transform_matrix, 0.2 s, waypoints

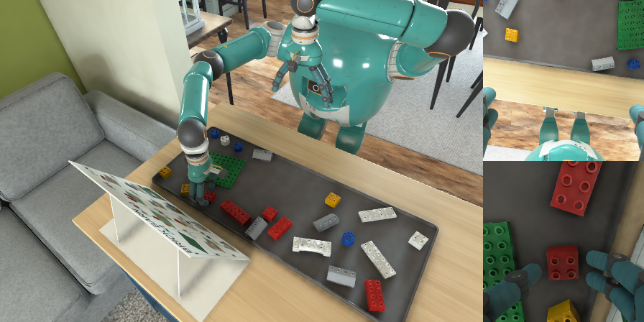R 681 -149 39, 1 1 -100, 99 14 1, 44, tips 0 -31 145, 12 30 146, -12 30 146. L 438 32 293, 0 0 -100, 0 -100 0, 126, tips 0 75 145, 12 -74 147, -12 -74 147. Base. Camera 1089 293 775, -56 -41 -72, -52 85 -8
right matrix: -0.144 0.989 0.011 0.681 0.990 0.144 0.006 -0.149 0.005 0.012 -1.000 0.039; gripper: 0.044; thumb: 0.000 -0.031 0.145; index: 0.012 0.030 0.146; middle: -0.012 0.030 0.146
left matrix: 1.000 0.001 0.000 0.438 0.001 -1.000 0.000 0.032 0.000 0.000 -1.000 0.293; gripper: 0.126; thumb: 0.000 0.075 0.145; index: 0.012 -0.074 0.147; middle: -0.012 -0.074 0.147
base: 0.000 0.000 0.000

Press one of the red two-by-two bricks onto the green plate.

right matrix: -0.144 0.989 0.012 0.681 0.990 0.144 0.006 -0.149 0.004 0.013 -1.000 0.032; gripper: 0.035; thumb: 0.000 -0.026 0.145; index: 0.012 0.025 0.146; middle: -0.012 0.025 0.146
